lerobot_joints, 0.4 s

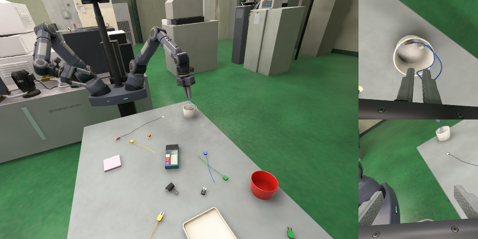R joints 1 12 -6 107 44 78 84, 387 -102 287, -7 89 -45, 94 -10 -33, 110. L joints 30 34 7 69 -26 59 -68, 547 494 137, 17 9 -98, 77 61 19, 12. Torso joints 532. Base. Camera 1496 272 601, -83 13 -54, 21 98 -8
{"right_j1.pos": 1.2, "right_j2.pos": 11.8, "right_j3.pos": -6.4, "right_j4.pos": 107.2, "right_j5.pos": 44.5, "right_j6.pos": 78.0, "right_j7.pos": 84.2, "right_grip.pos": 100, "left_j1.pos": 29.6, "left_j2.pos": 34.3, "left_j3.pos": 6.9, "left_j4.pos": 68.7, "left_j5.pos": -25.8, "left_j6.pos": 59.1, "left_j7.pos": -68.5, "left_grip.pos": 11, "t1.pos": 531.7, "forward.pos": 0.0, "left.pos": 0.0, "turn_left.pos": 0.0}

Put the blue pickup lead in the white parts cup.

{"right_j1.pos": 1.2, "right_j2.pos": 11.9, "right_j3.pos": -6.4, "right_j4.pos": 107.2, "right_j5.pos": 44.5, "right_j6.pos": 78.0, "right_j7.pos": 84.2, "right_grip.pos": 100, "left_j1.pos": 25.6, "left_j2.pos": 34.7, "left_j3.pos": 0.2, "left_j4.pos": 68.0, "left_j5.pos": -20.1, "left_j6.pos": 59.2, "left_j7.pos": -36.3, "left_grip.pos": 15, "t1.pos": 531.7, "forward.pos": 0.0, "left.pos": 0.0, "turn_left.pos": 0.0}
